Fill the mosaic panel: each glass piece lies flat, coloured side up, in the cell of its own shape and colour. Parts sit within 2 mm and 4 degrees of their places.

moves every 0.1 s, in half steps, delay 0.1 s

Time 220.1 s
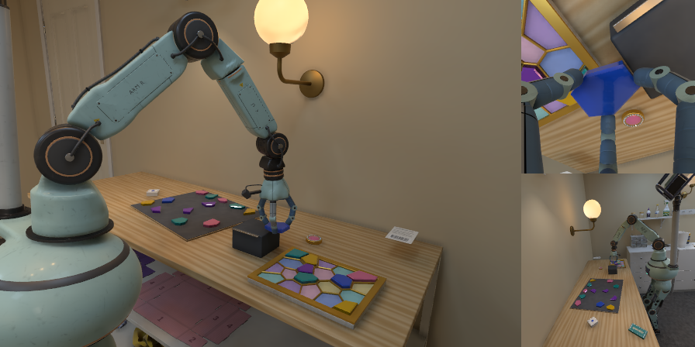C513 R522594481509599505521493597059t500463646i533518646m467519646e465465453

R543544434
R527552460498504500500
R511544482
R505530495
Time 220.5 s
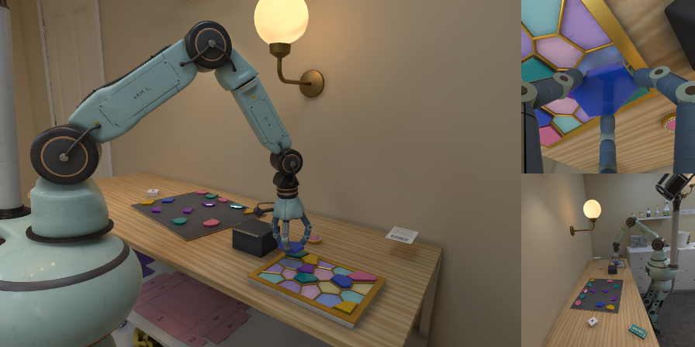C513 R528603471509600504527493596059t500463646i532518646m467518646e472470450

R500514500
hold
hold
hold
R500510500500498498500
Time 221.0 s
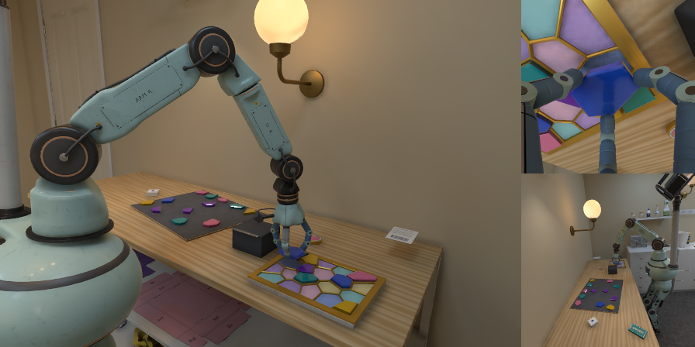C513 R529606470509599504527493596059t500463646i532518646m467518646e474473450

R502520498
R502522498
R500518500
R498512500
